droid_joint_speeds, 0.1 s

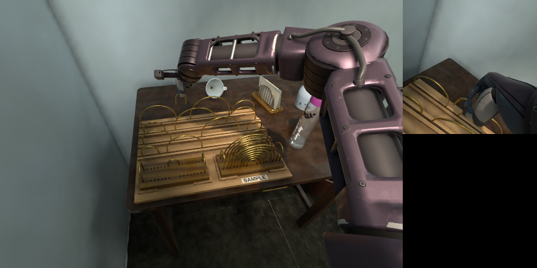R joints 110 24 -117 83 72 -49 74, 644 -54 901, 9 11 -99, 100 -2 9, 0, tips 14 33 90, 16 44 92, 5 38 53, -8 34 48, -18 35 43. Torso joints 523. Base. Head -12 46. Camera 131 -18 1245, 68 -14 -72, -20 -98 0

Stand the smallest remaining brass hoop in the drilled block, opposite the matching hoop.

[0.26, 0.17, -0.03, 1.08, -0.41, -0.38, 0.91, 1.00, 0.000, 0.010, -0.010, 0.000, -0.010, -0.010, 0.000, 0.000, 0.000, 0.000, 0.000, 0.000, -0.012, 0.007, 0.002, -0.008, 0.000, 0.000, 0.00, 0.00, 0.00]
